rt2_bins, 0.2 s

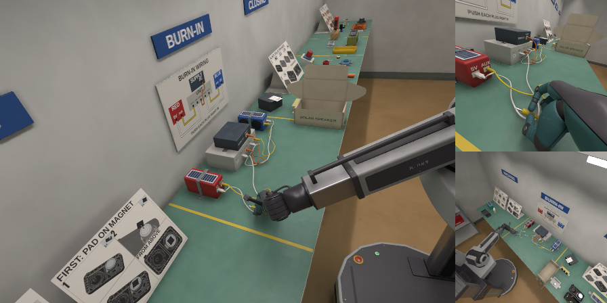R 657 39 28, 49 -6 -87, -14 -99 -1, 0, tips 18 38 104, 23 55 103, 7 33 70, -8 29 64, -17 31 56. Base. Camera 494 674 785, 29 -76 -58, -96 -25 -15

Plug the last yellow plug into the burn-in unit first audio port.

0 126 102 127 128 128 84 254 128 129 127 128 127 128 128 128 128 128 128 128 128 128 128 128 128 128
